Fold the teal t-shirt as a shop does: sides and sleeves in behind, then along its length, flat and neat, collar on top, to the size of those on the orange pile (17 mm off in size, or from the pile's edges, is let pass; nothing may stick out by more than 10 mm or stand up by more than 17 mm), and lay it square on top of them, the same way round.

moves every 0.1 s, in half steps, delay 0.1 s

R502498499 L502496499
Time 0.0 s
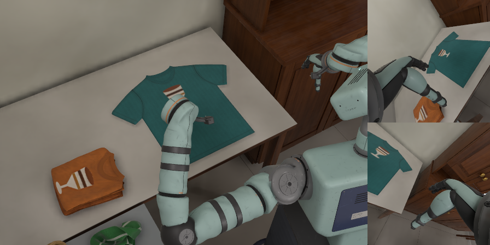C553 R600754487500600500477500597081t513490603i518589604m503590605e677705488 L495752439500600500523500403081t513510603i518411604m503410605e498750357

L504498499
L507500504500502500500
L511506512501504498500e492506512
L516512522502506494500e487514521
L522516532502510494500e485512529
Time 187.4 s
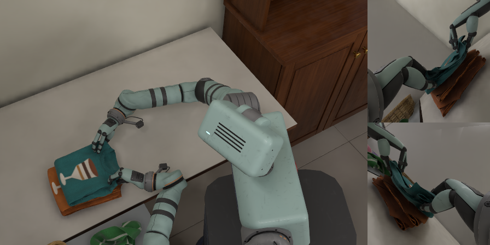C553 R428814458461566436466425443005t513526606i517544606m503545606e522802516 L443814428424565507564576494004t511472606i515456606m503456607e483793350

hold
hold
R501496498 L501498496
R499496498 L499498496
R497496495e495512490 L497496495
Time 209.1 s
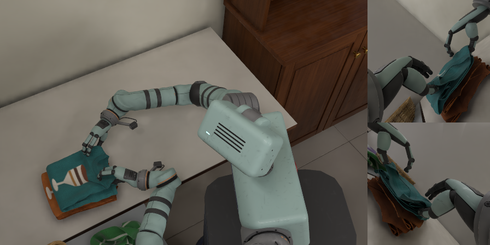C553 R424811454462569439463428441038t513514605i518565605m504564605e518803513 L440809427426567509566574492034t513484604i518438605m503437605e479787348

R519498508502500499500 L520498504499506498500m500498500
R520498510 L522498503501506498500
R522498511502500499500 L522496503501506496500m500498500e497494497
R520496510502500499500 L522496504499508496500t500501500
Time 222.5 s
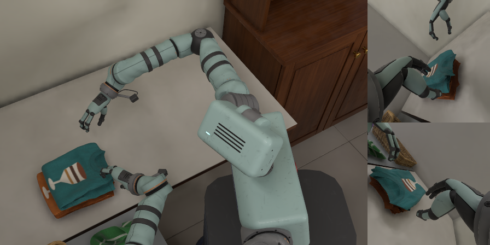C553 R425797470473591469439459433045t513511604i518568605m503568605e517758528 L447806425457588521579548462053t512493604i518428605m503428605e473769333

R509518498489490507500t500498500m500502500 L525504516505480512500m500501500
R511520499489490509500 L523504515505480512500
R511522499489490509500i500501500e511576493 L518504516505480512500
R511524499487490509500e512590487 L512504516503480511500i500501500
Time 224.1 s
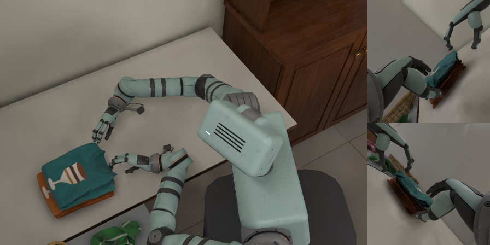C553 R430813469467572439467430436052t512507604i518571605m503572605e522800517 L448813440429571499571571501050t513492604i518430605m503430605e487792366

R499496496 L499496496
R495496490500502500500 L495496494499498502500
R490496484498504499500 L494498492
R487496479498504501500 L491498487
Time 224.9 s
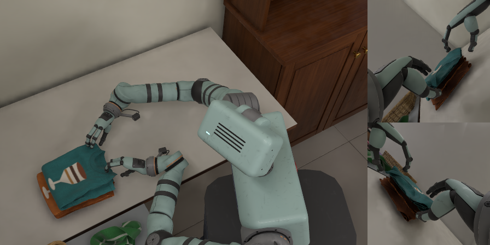C553 R424813462464570438464429440051t512508604i518571605m503571605e518803514 L444813436429570498570572503049t513491604i518430605m503430605e485792363

R489496482i500499500m500499500 L489498486499498502500e493490496
R491496487499504502500t500502500i500498500m500498500 L493496489499498502500t500499500
R494494492t500505500i500497500m500499500 L495496494500496500500i500501500m500501500
R499492496500502500500t500503500m500498500 L497494497t500498500i500502500m500502500
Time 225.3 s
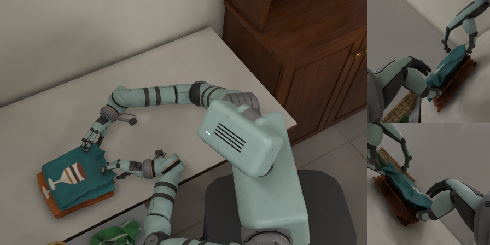C553 R422813459462569439463428441047t513509604i517569605m503570605e517804512 L441814434428569496569572504048t513491604i518431605m503431605e484791362

R501488498500502500500t500502500m500499500 L499490498499498502500t500496500i500503500m500501500
R502486499t500506500i500496500m500497500 L499488498499498502500t500498500m500502500
R502486499500502500500t500503500i500497500m500496500 L498486499500496500500t500497500i500502500m500501500
R501488498t500503500m500499500 L498486501t500493500i500504500m500503500e495484511
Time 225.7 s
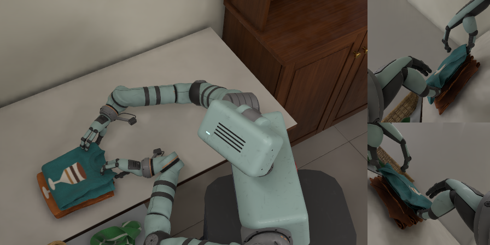C553 R422811459461570440462428442040t513514604i517565605m503567605e517803513 L441812434428569494569572505043t513488604i518433605m503432605e485791363

R497490497i500498500m500499500 L498484501501498502500t500499500i500501500m500501500e495482509
R495492496t500504500i500495500m500495500 L498484501501498502500t500496500i500503500m500502500e498488508
R493494494m500495500 L499486502499498502500t500501500i500501500m500502500e497490510
R492494491m500495500 L499486502499498502500t500497500i500502500m500501500e497488510
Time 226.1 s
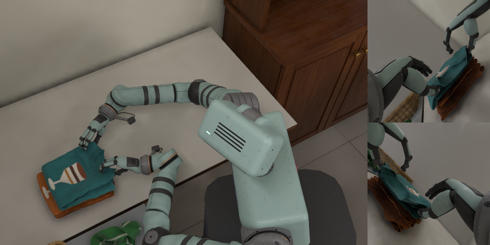C553 R420810458461570440462428442032t513517604i517561605m503562605e515802512 L440809435427568493568573506036t513485604i518436605m503435605e484788365

R492494493t500501500m500500501 L500488500500498500500t500493499i500504500m500502500e498490508
R495494494t500505499i500496499m500499500 L502492499t500501500i500501500
Rt500501500i500499500 L502494499t500502500i500499500
Rt500504499i500497499m500497499
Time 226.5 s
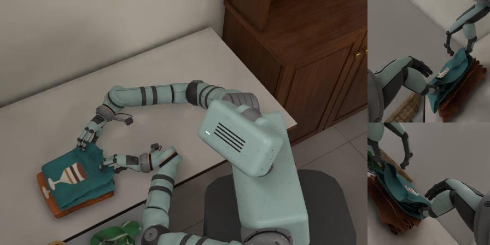C553 R419810458461570440462428442027t513520604i517558605m503561605e514802512 L439808435427568492568573507033t513483604i518438605m503436605e483787365

Rt500499500i501501500m500498500
hold
Rt500498501i500502501
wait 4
Rt500501500i500499500
Rt500503500i500497500m500497500 L501494498
R502498499t500504499m500499499 L500492500499498502500
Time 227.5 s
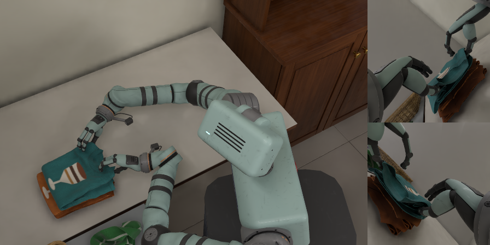C553 R419810458461570440462428442027t513520605i517559605m503559605e514802512 L439808435427568492568573507035t513484604i518437605m503437605e483787365

Rt500509498i500495499m500498499 L498492501
R500498500499500502500t500504500i500496500m500496500 L498490501
Rt500501500i500498500m500500501 L498490499
R502498499t500498501m500500501 L498490499501498502500
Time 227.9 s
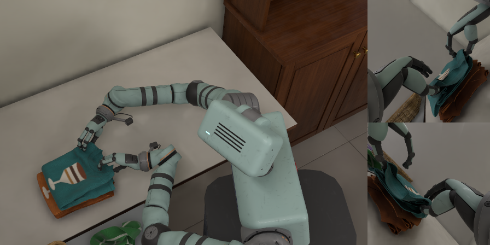C553 R418810458460569439463428442017t513525604i517554605m504556605e514803511 L438806436427568492567574507035t513484604i518437605m503437605e483786366

R503498497498500499500t500503500i500495500m500496500 L498490499e496484507
R502498499 L498492499
Rt500504500i500495500m500495500 L501494498
R502498499499500502500t500504500i500494500m500495500 L502494499
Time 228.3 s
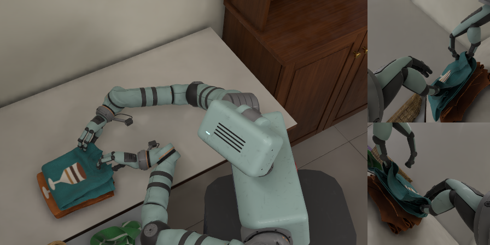C553 R418811458461569439462427443012t513527604i517550605m504553605e514803511 L437805436426567491566574508035t513484604i518437605m503437605e483784367

Ri500495500m500495500 L502494499
Rt500504500i500494500m500495500
R501494498t500504500i500493499m500495500
Rt500505500i500492498m500494500
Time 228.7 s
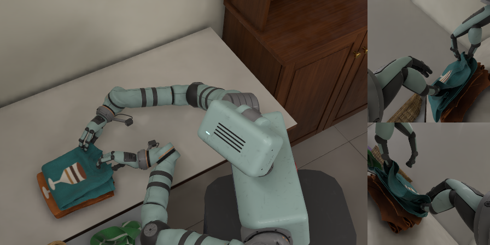C553 R418811458460568439463427443005t513529605i518546606m504548606e514804511 L438805436426567491567574508035t513484604i518437605m503437605e483784367

Rt500507500m500494500
Rt500503499i500496499m500493499
Rt500507498i500496498m500497498
Rt500513496i499492497m500495497
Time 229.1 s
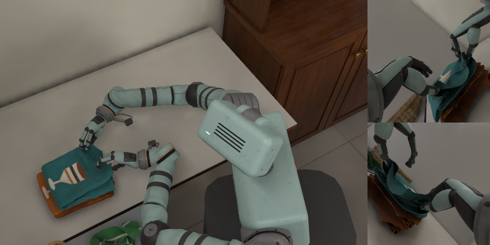C553 R418811458460568439463427443003t513528606i519543606m503544606e514804511 L438805436426567491567574508035t513484604i518437605m503437605e483784367

Rt501518495i498489496m501494497
Rt501519494i498487495m501493497
hold
hold
hold
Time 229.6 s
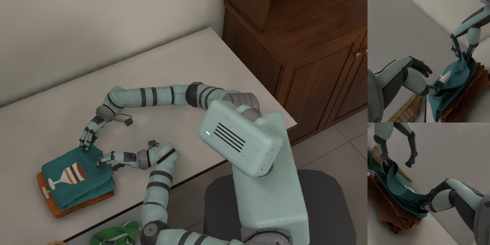C553 R418811458460568439463427443002t513528606i520542605m504544607e514804511 L438805436426567491567574508035t513484604i518437605m503437605e483784367

L503498497499500504500i500501500m500501500
L505502497498498506500t500497500i500502500
Ri496490496 L508506500500498508500t500493499i500504499m500502499
L511508499499498510500t500500501i500501500m500501500
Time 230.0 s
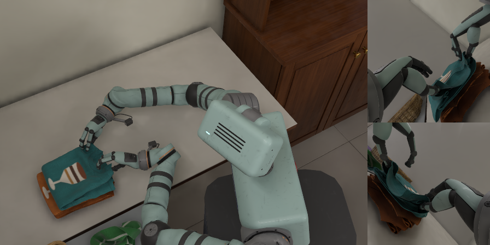C553 R418811458460568439463427443002t513528606i520542605m504544607e514804511 L438806436424564490563577508031t513482604i518439605m503438605e484785368

L509508498500498508500t500497500i500502500m500502500
Ri498489495 L507506498500498506500t500501501i500500501m500501501
L501502496t500497499i500501500
L497498495499500502500t500501500m500501500
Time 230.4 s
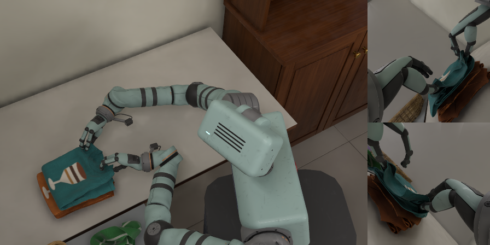C553 R418811458460568439463427443002t513529606i520542606m504544607e514804511 L439808436421560489560580509029t513481605i518440605m503439605e485787369

L496498493499500502500
Ri495490496 L492498491
L488496490499498502500
L487496488
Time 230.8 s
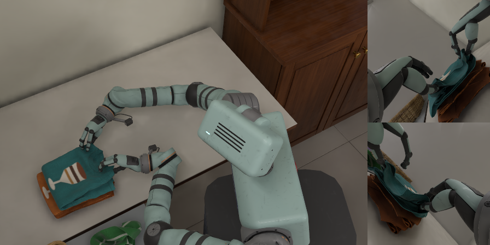C553 R418811458460568439463427443002t513529606i520542605m504544607e514804511 L437808435420559488559580509028t513481605i518440605m503440605e485787368

L487496488
Rt502520494 L486496490
L488498490
L490498491
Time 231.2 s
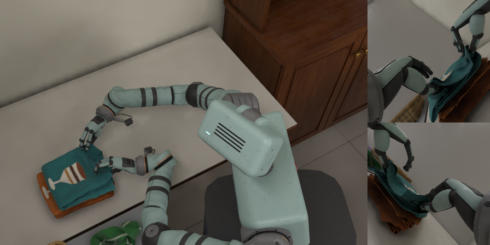C553 R418811458460568439463427443002t512528606i519542605m504544607e514804511 L434808433420559488558581509028t513481605i518440605m503440605e483786366

Ri498489495m500492496 L494496492e496488501
Rt502520493 L497496495e497490503
Le499496504
R502496499
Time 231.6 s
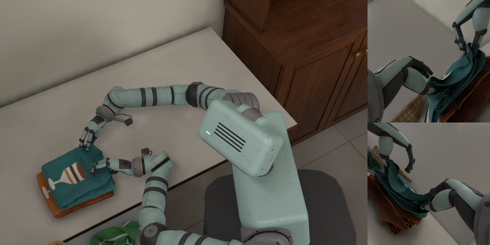C553 R418811458460568439463427443001t513528606i522540605m503544607e514804511 L432808432420559488558581509029t513481605i518440605m503440605e483784366

Ri494491496
hold
hold
Ri498488495
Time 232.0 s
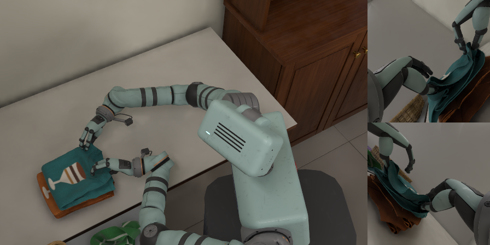C553 R418811458460568439463427443002t511529606i517542606m503544607e514803511 L432808432420559488558581509029t513481605i518440605m503440605e483784366

hold
L501496496499498502500
hold
L504498495502496501500
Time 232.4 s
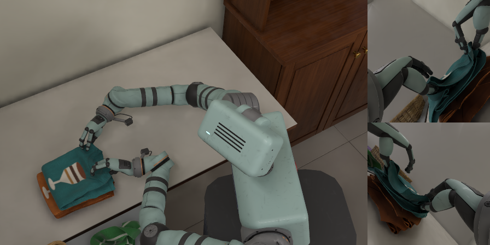C553 R418811458460568439463427443002t512528606i521541605m503544607e514803511 L432808431420558487558581509029t513481605i518440605m503440605e483785366

L506498493
L506496493500494500500
L505496491499494502500
L505498489499494502500
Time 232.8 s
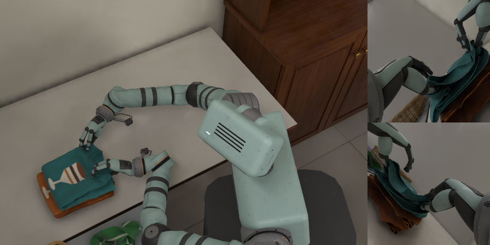C553 R418811458460568439463427443002t512528606i521541605m503544607e514803511 L433808430420558484557581512029t513481605i518440605m503440605e484787366

L505498489500492500500
L507496490500492500500
L507496492499492502500
L507498492499492502500
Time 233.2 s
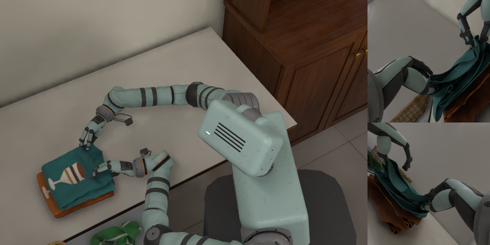C553 R418811458460568439463427443002t512528606i521541605m503544607e514803511 L433808428421558479556582515029t513481605i518440605m503440605e485789367

L507498492500494500500
L505496491500494500500
L504496493499496502500
L504496493499496502500
